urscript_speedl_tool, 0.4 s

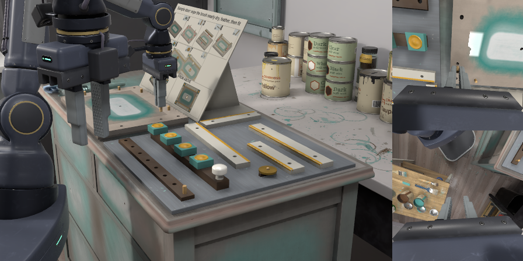R -141 243 658, -1 100 0, 62 0 78, 26. L -97 409 1329, 0 100 0, -46 0 89, 6. Base. Camera 480, 0 35 94, 100 1 0

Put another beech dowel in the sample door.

speedl(in_tool([0.000, 0.000, 0.000, 0.00, 0.00, 0.00]), a=5) # right
rq_move(194) # right
speedl(in_tool([0.000, -0.003, 0.000, 0.00, 0.00, 0.00]), a=5) # left
rq_move(254) # left
set_base([0.000, 0.000, 0.000])
